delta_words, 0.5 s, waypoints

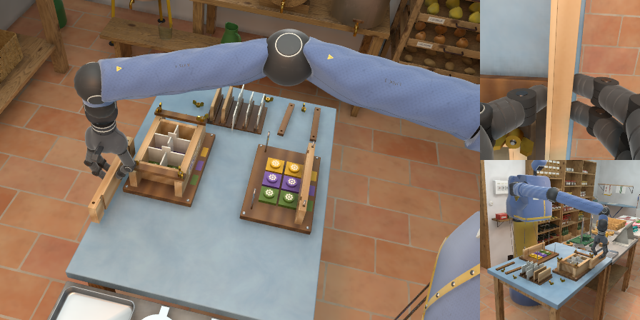R -272 1023 825, -1 100 0, -98 -1 22, 17, tips 0 -21 176, 15 18 178, -15 18 178. Base. Camera 1108, 7 75 66, 100 -9 0

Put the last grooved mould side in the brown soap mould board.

R right 41 up 127 away 7 tipaway 0 close 15t500514495i500488496m500488496 B500500500
